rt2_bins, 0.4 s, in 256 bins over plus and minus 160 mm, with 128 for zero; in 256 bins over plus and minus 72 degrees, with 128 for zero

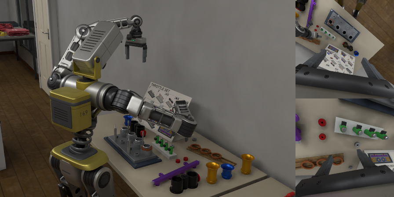R 488 -265 108, 23 10 -97, -2 100 10, 74. L 442 25 522, 0 0 -100, 0 100 0, 110. Base. Camera -1027 -1138 931, 76 56 -33, 60 -80 2

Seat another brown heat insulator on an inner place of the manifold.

0 170 107 126 124 130 83 82 128 128 128 128 128 128 0 128 128 128
